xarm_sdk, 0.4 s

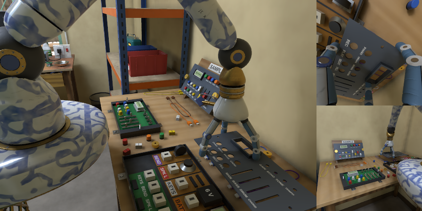R 543 -100 79, 5 -8 -100, 100 1 5, 138, tips 0 -80 147, 67 35 147, -67 36 146. Base. Camera 200 -479 426, 30 85 -43, 95 -32 1
arm.set_servo_cartesian([542.9, -99.6, 79.1, 176.9, 4.7, 90.1])
arm.set_gripper_position(827)
arm.move_thumb(0.0, -79.6, 146.8)
arm.move_index(66.6, 35.0, 147.2)
arm.move_middle(-67.3, 36.2, 146.5)
base.move(0.0, 0.0, 0.0)

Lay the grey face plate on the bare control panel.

arm.set_servo_cartesian([501.5, -0.8, 78.5, 177.3, 4.6, 90.2])
arm.set_gripper_position(740)
arm.move_thumb(0.0, -70.9, 149.3)
arm.move_index(44.6, 28.5, 151.1)
arm.move_middle(-44.3, 28.2, 150.5)
base.move(0.0, -0.1, 0.0)
